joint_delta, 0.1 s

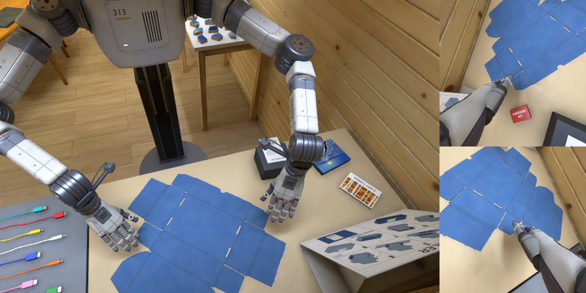R joints 59 43 -79 86 67 -63 3, 544 -220 867, -30 -24 -92, 71 59 -38, 28, tips 55 104 74, 26 141 100, 5 153 102, -18 145 97, -40 119 90. L joints 69 42 -79 65 80 -73 -18, 606 324 922, -37 31 -87, -67 56 48, 28, tips 55 -104 74, 26 -141 101, 4 -154 102, -18 -145 98, -39 -121 87. Torso joints 793. Base. Camera 919 12 1646, -58 18 -80, 28 96 2

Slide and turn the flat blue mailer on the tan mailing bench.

R489494498487492515495499t501500499i500503496m500500500r500500500l500502498 L468469483442497549476501t500500500i500497496m501500500r500500500l499498497 B500500500
